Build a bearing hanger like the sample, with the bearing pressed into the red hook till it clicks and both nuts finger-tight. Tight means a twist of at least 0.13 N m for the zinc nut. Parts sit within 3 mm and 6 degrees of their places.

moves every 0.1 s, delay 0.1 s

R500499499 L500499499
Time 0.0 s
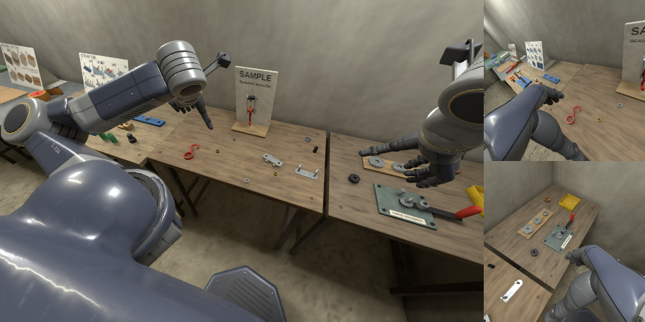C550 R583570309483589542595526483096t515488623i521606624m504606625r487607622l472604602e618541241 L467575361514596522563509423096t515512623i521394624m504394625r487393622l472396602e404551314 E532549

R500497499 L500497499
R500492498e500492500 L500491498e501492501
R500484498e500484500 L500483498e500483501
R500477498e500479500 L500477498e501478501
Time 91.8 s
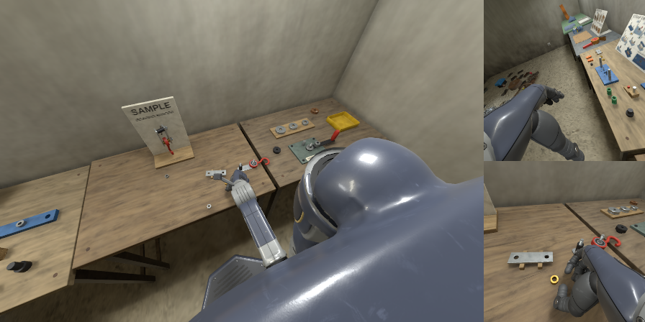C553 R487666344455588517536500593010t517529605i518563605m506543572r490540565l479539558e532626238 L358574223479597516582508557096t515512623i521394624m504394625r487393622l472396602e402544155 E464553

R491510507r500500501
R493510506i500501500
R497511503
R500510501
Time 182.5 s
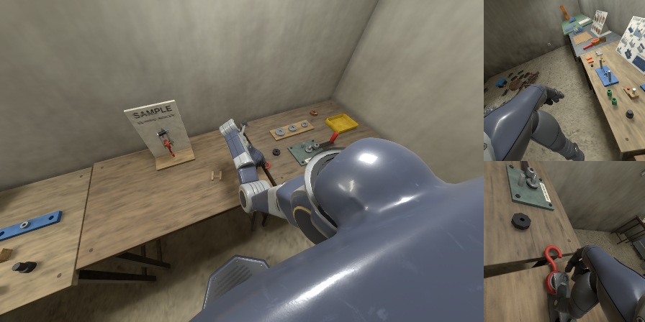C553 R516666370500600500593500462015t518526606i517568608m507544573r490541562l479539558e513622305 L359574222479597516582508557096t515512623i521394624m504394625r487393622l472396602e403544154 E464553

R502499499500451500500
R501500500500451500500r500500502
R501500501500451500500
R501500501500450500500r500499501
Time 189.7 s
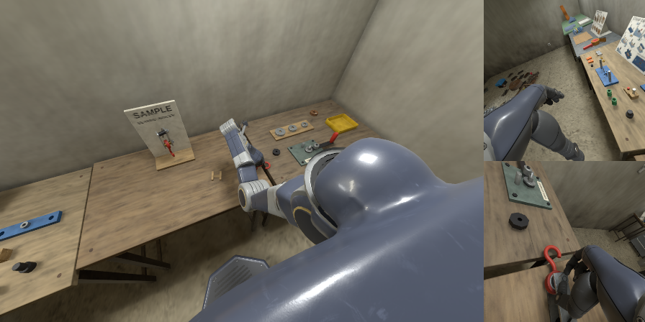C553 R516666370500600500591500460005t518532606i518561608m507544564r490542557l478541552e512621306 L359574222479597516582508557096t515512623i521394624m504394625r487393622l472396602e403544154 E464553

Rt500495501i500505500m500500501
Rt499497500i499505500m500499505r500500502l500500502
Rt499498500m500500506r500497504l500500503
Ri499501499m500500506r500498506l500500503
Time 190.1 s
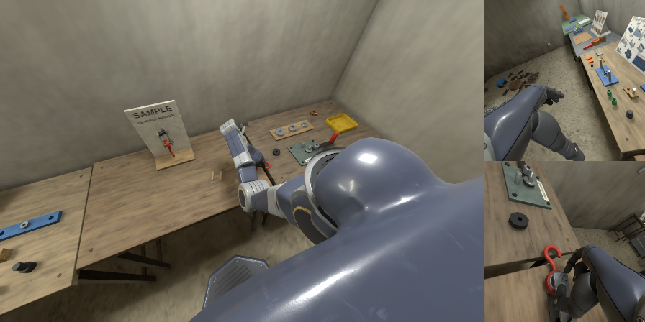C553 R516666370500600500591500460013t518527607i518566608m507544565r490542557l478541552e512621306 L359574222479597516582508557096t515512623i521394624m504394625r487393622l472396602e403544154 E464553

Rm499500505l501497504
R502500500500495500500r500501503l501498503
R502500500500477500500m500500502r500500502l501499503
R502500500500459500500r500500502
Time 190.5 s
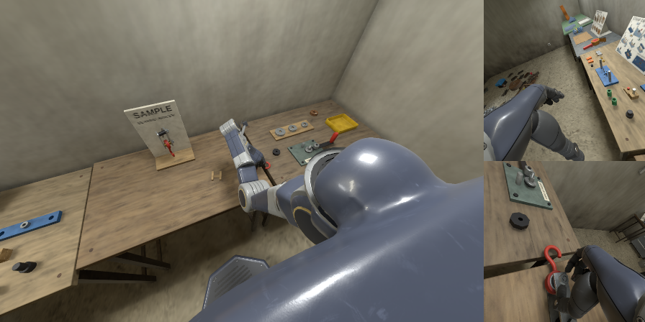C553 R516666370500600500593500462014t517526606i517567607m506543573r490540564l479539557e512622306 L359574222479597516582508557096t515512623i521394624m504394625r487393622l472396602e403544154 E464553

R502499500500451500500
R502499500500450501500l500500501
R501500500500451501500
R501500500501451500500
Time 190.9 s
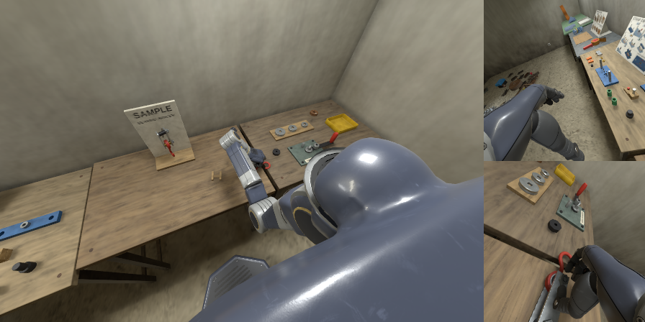C553 R517666370500600500595500530014t517526606i517568607m506544574r490540566l479539559e522630292 L359574222479597516582508557096t515512623i521394624m504394625r487393622l472396602e403544155 E464553

R501500501501451500500
R502500501500451500500
R502500501500451500500
R502500501501453500500
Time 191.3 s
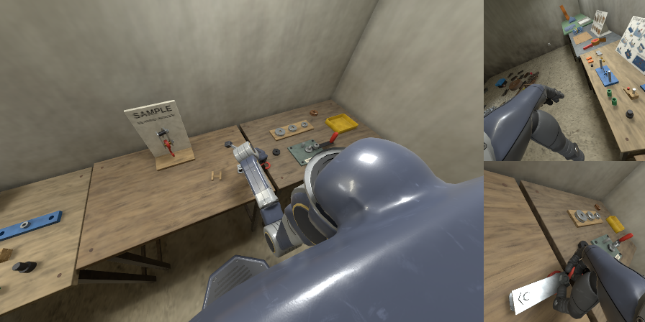C553 R517666371500600499549501587014t517526606i517568607m506544574r490540566l479539560e533634277 L358574223479597516582508557096t515512623i521394624m504394625r487393622l472396602e402544155 E464553

R501500501501455501500
R501500501500456501500
R501500501500456501500
R501501501500456501500
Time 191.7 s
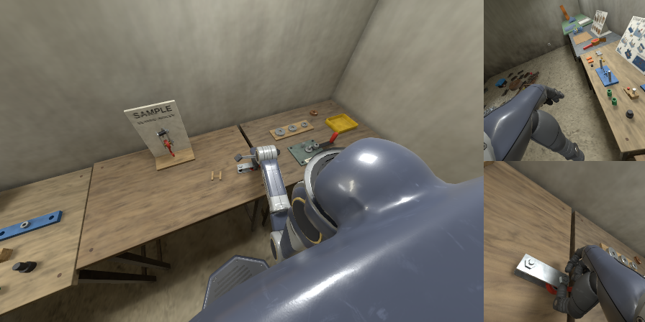C553 R516666371500600500489500599014t517526606i517568607m506544574r490540566l479539560e535634272 L358574223479597516582508557096t515512623i521394624m504394625r487393622l472396602e402544155 E464553

R501500501500454500500
R500500501500452500500
R500500501500451501500
R500499500500450501500
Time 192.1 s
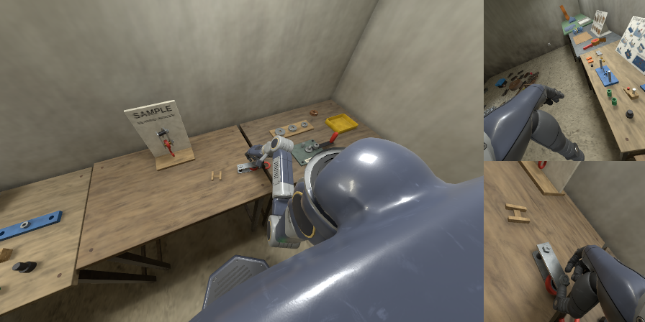C553 R516666371501600500422500562014t517526606i517568607m506544574r490540566l479539560e533633284 L358574223479597516582508557096t515512623i521394624m504394625r487393622l472396602e402544155 E464553

R500499499500450500500
R500499499499450500500
R500499499499450500500
R501499499500451500500
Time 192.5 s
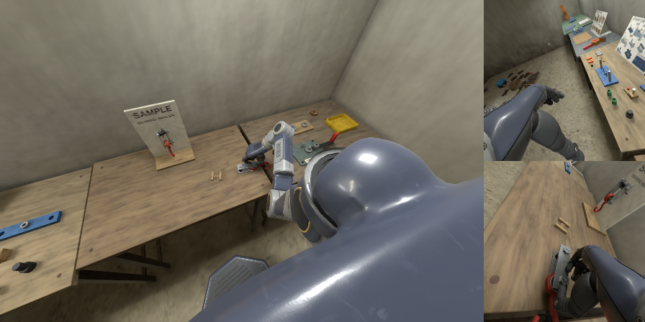C553 R515666371500600500400500490014t517526606i517568607m506544574r490540566l479539560e534627304 L358574223479597516582508557096t515512623i521394624m504394625r487393622l472396602e402544154 E464553

R501499499500462500500
R501499499500482500500
hold
hold
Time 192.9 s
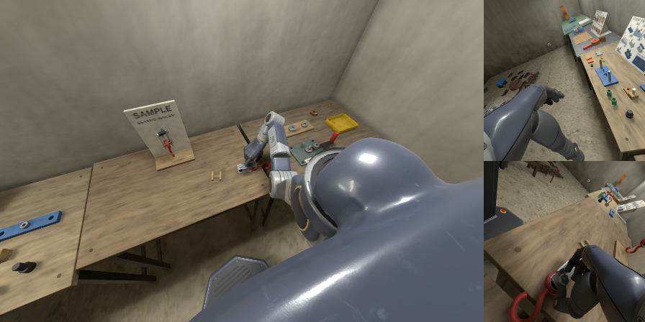C553 R516666371500600500420500441014t517526606i517568607m506544574r490540566l479539560e536620315 L359574222479597516582508557096t515512623i521394624m504394625r487393622l472396602e403544154 E464553

hold
R500500500500499500500t500505500i500495500
R500500500500498500500
R501500499500497500500i500495500
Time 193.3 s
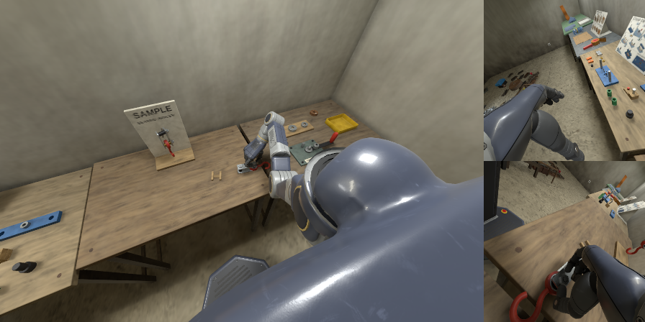C553 R516666371500600500420500440013t517527606i517566608m506544574r490540566l479539560e536620316 L359574222479597516582508557096t515512623i521394624m504394625r487393622l472396602e402544154 E464553

R501500499500497500500t500502500i500495500
Rt500497500i501495500
R500500499500503500500i501495500
R501500500500521500500t500500499i500499499
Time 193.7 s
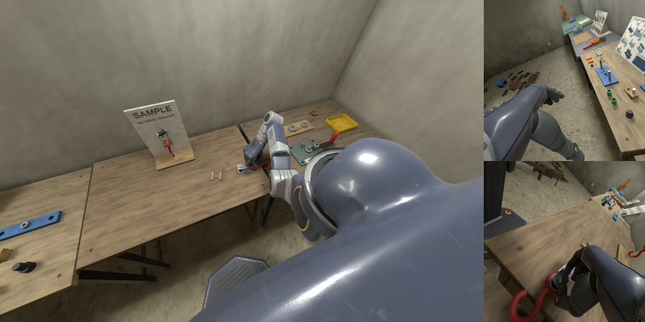C553 R516666371500600500422500437007t517530607i518560608m506544574r490540566l479539560e536619316 L358574222479597516582508557096t515512623i521394624m504394625r487393622l472396602e402544154 E464553

R502500501501540500500t500504499i500498498m500500497r500500497l500500498
R502500500501549500500l501500497
R502500500500550500500t501504499i501496498m500500497r500500497
R502500499500550501500m500500497r500500497l501501497
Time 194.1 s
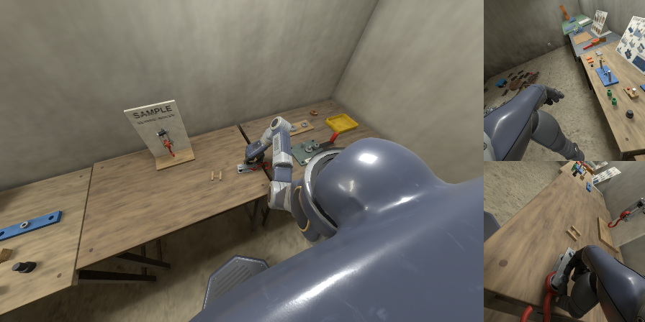C553 R516666371500600501401500483006t517531606i518560608m507544572r490540564l479539558e535626305 L359574222479597516582508557096t515512623i521394624m504394625r487393622l472396602e403544154 E464553

R502500499500550500500m500500497r500500497
R502500499500550500500m500500497r500500497l500500498
R501500498500550500500m500500497r500501497l500500498
R501500498500548500500
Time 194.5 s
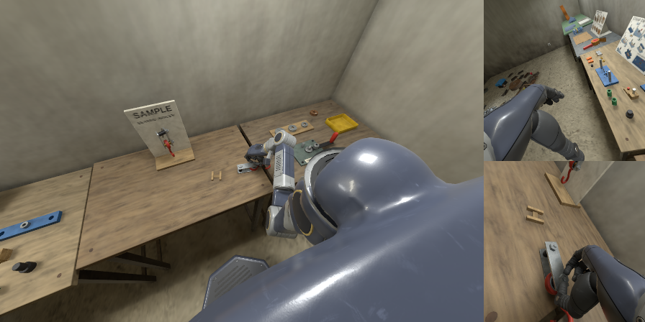C553 R516666371500600500418500557005t518532606i518560608m507544568r490540560l479540555e533633286 L358574223479597516582508557096t515512623i521394624m504394625r487393622l472396602e402544154 E464553

R501500499500546500500t500502499m500501497
R501500499501545500500r499501499l500501499
R500500499501544500500
R500501499500544500500
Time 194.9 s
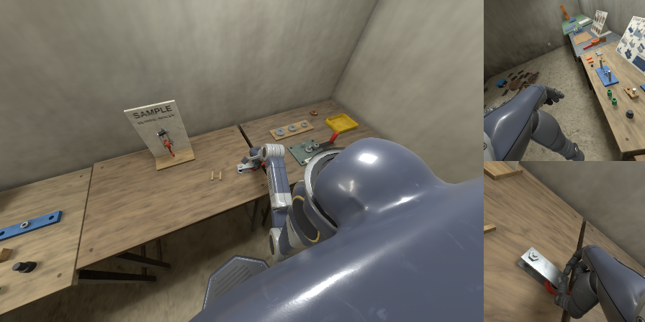C553 R517666371500600500476500597006t518532606i518561608m507545565r490541558l479540553e535634272 L358574223479597516582508557096t515512623i521394624m504394625r487393622l472396602e402544155 E464553

R500501499500545500500
R500501499500546500500
R500501499499548500500
R500501499499550500500
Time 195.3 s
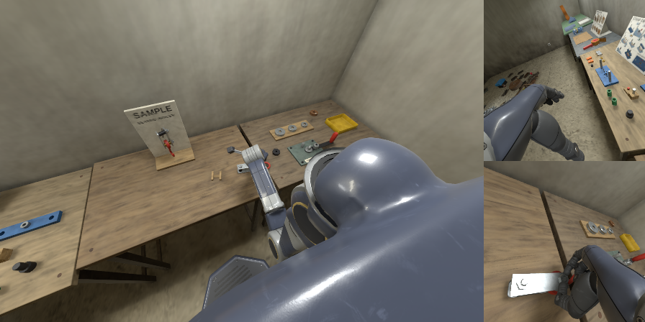C553 R517666371499600501543500590006t518532606i518560608m507545564r490542558l478541553e534634275 L358574223479597516582508557096t515512623i521394624m504394625r487393622l472396602e402544155 E464553

R500501499499550499500
R500500499499550499500
R500500500499551500500
R500501500499551501500
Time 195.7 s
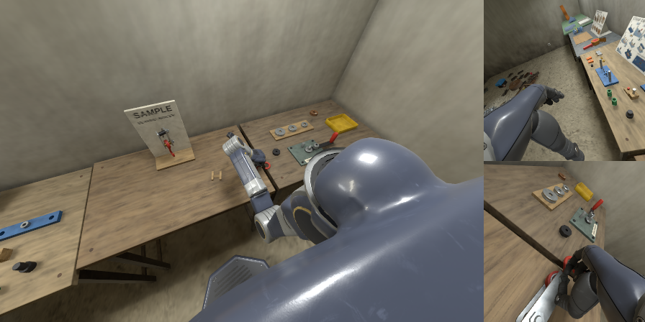C553 R517666370500600501593500536006t518532606i518560608m507545564r490542558l478541553e524631289 L358574223479597516582508557096t515512623i521394624m504394625r487393622l472396602e402544155 E464553

R499501499498551501500
R499500499498542500500
R500500499498522500500
R500500499499507501500
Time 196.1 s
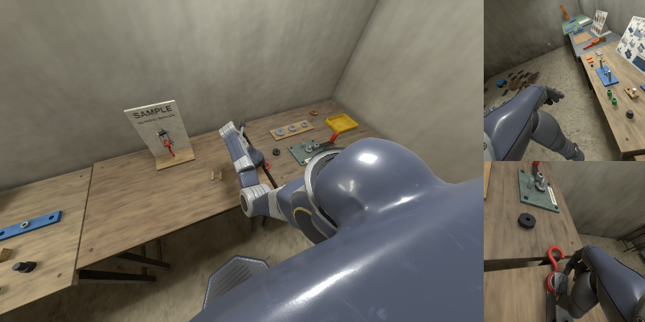C553 R517666370500600501594500465006t518532606i518561608m507545564r490542558l478541553e512622305 L359574223479597516582508557096t515512623i521394624m504394625r487393622l472396602e403544155 E464553

hold
hold
hold
hold
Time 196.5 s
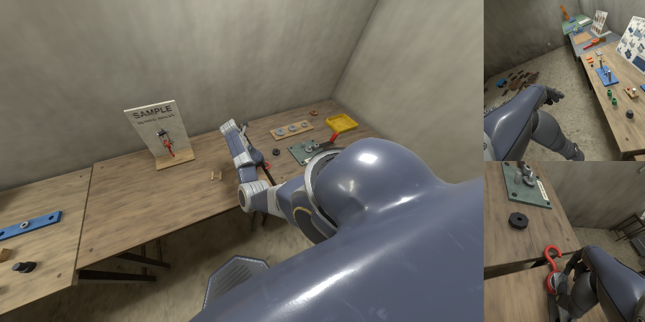C553 R516666370500600500591500459006t518532606i518561608m507545564r490542558l478541553e511621306 L359574222479597516582508557096t515512623i521394624m504394625r487393622l472396602e403544154 E464553

Rt499501499i500496499
Ri500498500
R501500500t500499500i500501500
Rt500498500i500502499
Rt500496501i500503499
Rt500495501i500504500
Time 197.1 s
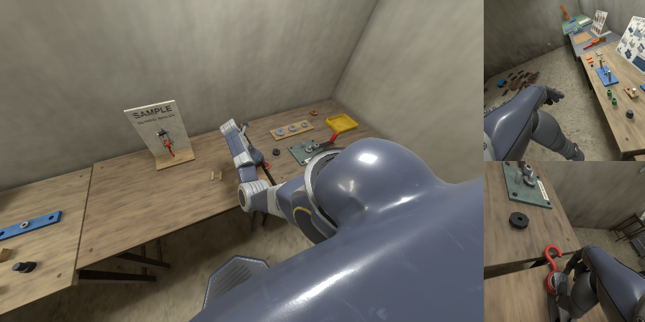C553 R516666370500600500591500460007t518531606i518562608m507545564r490542558l478541553e511621306 L359574222479597516582508557096t515512623i521394624m504394625r487393622l472396602e403544154 E464553

Rt500496500i500505500m500499504r500499503l500500502
Ri499504500m500499507r500499504l500500503
R501499499500498500500i499502500m500499507l500499503
R502500500500481500500m500500505r500500502l500500503
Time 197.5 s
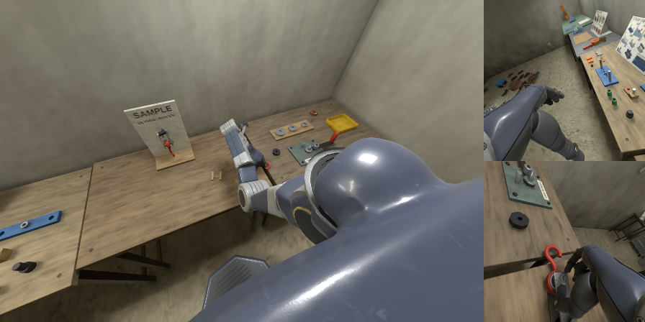C553 R516667370500600500591500460014t518526606i518567608m507544568r490541560l478541554e511621306 L359574222479597516582508557096t515512623i521394624m504394625r487393622l472396602e403544154 E464553

R502500500500461500500t499500500m500500503r500500502l500500502
R502500500501452500500r500500502
R502499500501451500500r500500502l501500501
R502500500500450500500r500500502
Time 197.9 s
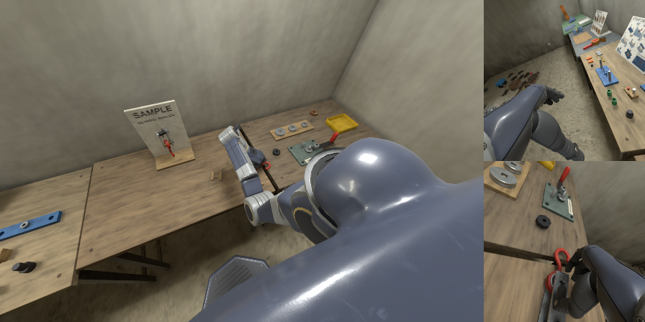C553 R517667370500600500600500507015t517526606i517568608m507543573r490541563l478540557e519628296 L359574222479597516582508557096t515512623i521394624m504394625r487393622l472396602e403544154 E464553

R501500500500450500500r500500502
R501500501500451500500m500500501l500499501
R501500501500451500500
R502500501500452500500r500500501
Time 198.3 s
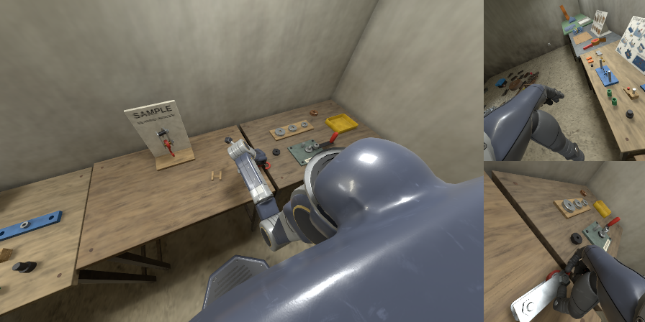C553 R517666370500600500574500568015t517526606i517568608m507543574r490541565l479540558e530633280 L358574223479597516582508557096t515512623i521394624m504394625r487393622l472396602e402544155 E464553

R502500501501453501500l501499501
R501500501501454501500
R501500501500456501500
R502500501500457500500
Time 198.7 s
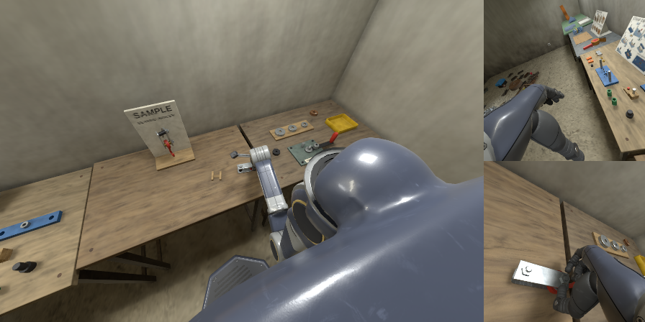C553 R516667371500600500500500600015t517526606i517568608m507543574r490540566l479539560e535634272 L358574223479597516582508557096t515512623i521394624m504394625r487393622l472396602e402544155 E464553

R502500501501456500500
R501500501500454501500
R500500501500452501500
R500499501500451500500
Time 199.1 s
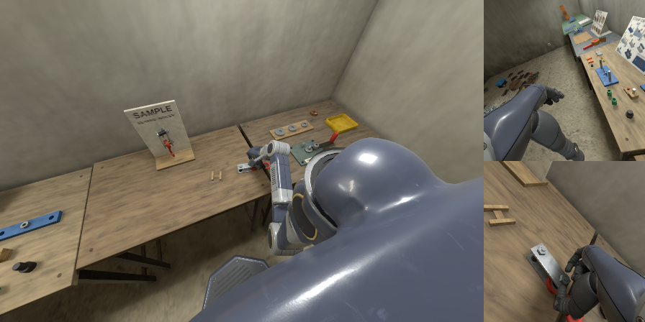C553 R517667371501600500445500583015t517526606i517568608m507543574r490540566l479539560e533634279 L358574223479597516582508557096t515512623i521394624m504394625r487393622l472396602e402544155 E464553

R500499500500450500500
R500500499500450500500
R500500499499450500500
R500499499499450500500
